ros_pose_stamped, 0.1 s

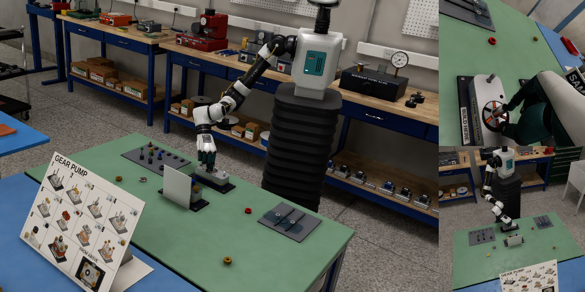R 491 -348 76, 7 6 -100, 87 49 9, 9, tips 15 29 125, 16 62 125, 6 43 74, -10 40 66, -21 39 60. Base. Camera 2000 7 905, -89 -19 -43, -25 96 9
pose: {position: {x: 0.4913, y: -0.3483, z: 0.0760}, orientation: {x: 0.503, y: 0.863, z: 0.043, w: 0.017}}
gripper: {position: 0.0091}
thumb: {thumb_x: 0.0151, thumb_y: 0.0287, thumb_z: 0.1250}
index: {index_x: 0.0156, index_y: 0.0621, index_z: 0.1252}
middle: {middle_x: 0.0062, middle_y: 0.0433, middle_z: 0.0739}
ring: {ring_x: -0.0098, ring_y: 0.0403, ring_z: 0.0659}
little: {little_x: -0.0210, little_y: 0.0389, little_z: 0.0597}
base: {forward: 0.0000, left: 0.0000, turn_left: 0.000}

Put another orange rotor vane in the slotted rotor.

pose: {position: {x: 0.4789, y: -0.3719, z: 0.1077}, orientation: {x: 0.586, y: 0.809, z: 0.039, w: 0.019}}
gripper: {position: 0.0076}
thumb: {thumb_x: 0.0150, thumb_y: 0.0308, thumb_z: 0.1245}
index: {index_x: 0.0158, index_y: 0.0625, index_z: 0.1249}
middle: {middle_x: 0.0061, middle_y: 0.0435, middle_z: 0.0736}
ring: {ring_x: -0.0098, ring_y: 0.0403, ring_z: 0.0650}
little: {little_x: -0.0211, little_y: 0.0392, little_z: 0.0594}
base: {forward: 0.0001, left: 0.0000, turn_left: 0.000}
